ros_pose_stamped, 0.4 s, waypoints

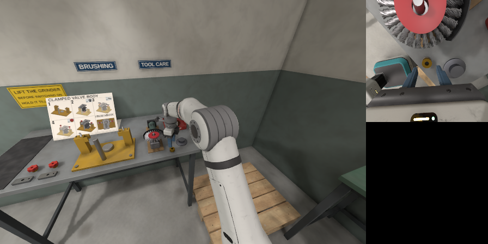R 576 310 870, 0 0 -100, 99 -13 0, 48. Base. Camera 12 162 1367, 85 12 -52, 14 -99 0
pose: {position: {x: 0.5759, y: 0.3102, z: 0.8695}, orientation: {x: -0.751, y: -0.660, z: 0.002, w: 0.001}}
gripper: {position: 0.0477}
base: {forward: 0.0000, left: 0.0000, turn_left: 0.000}

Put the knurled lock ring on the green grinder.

pose: {position: {x: 0.5751, y: 0.3115, z: 0.8204}, orientation: {x: -0.751, y: -0.660, z: 0.002, w: 0.001}}
base: {forward: -0.0001, left: 0.0000, turn_left: 0.000}
